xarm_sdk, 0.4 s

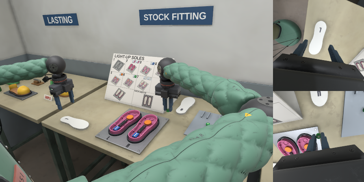R 791 180 79, 0 0 -100, 38 -92 0, 17. L 417 539 114, 0 0 -100, 92 38 0, 71. Base. Camera 191 -419 574, 52 74 -42, 79 -60 -8
right.set_servo_cartesian([790.5, 179.7, 78.6, -180.0, 0.0, 22.6])
right.set_gripper_position(128)
left.set_servo_cartesian([417.1, 538.6, 113.6, -179.9, 0.0, 112.6])
left.set_gripper_position(550)
base.move(0.0, 0.0, 0.0)

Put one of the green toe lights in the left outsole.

right.set_servo_cartesian([724.8, 282.8, 79.1, -179.8, 0.0, 24.3])
right.set_gripper_position(97)
left.set_servo_cartesian([417.1, 538.2, 113.6, -179.9, 0.0, 112.6])
